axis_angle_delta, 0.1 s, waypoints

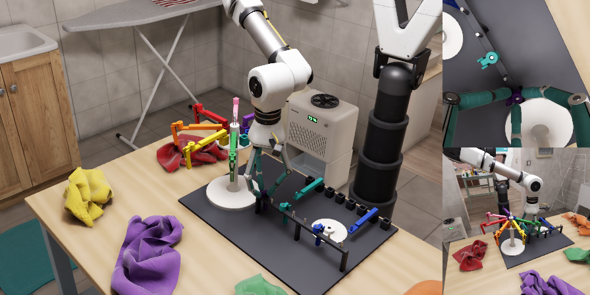R 574 -47 90, 0 0 -100, 43 -90 0, 17, tips 0 -15 199, 13 8 200, -14 8 199. Base. Camera 1308 514 803, -61 -58 -54, -69 72 0

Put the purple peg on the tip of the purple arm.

position: 0.0 -0.1 -0.6; rotation: 0.11 -0.34 -0.93 0.9; gripper: 1.1; thumb: 0.0 0.4 -0.1; index: -0.4 -0.2 -0.2; middle: 0.4 -0.2 -0.1
base: 0.0 0.0 0.0
